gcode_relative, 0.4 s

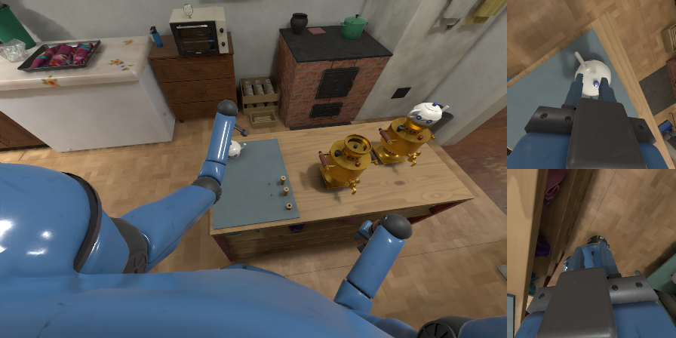R 385 -364 14, 7 -4 -100, -52 -85 -1, 32. L 676 309 133, 20 24 -95, 93 -35 11, 32. Base. Head 14 56. Camera 100 18 792, 55 14 -83, 25 -97 0

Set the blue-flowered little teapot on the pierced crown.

T2 G91 G1 X-4.5 Y19.4 Z-2.9 A-10.6 B2.4 C11.6 S32.7
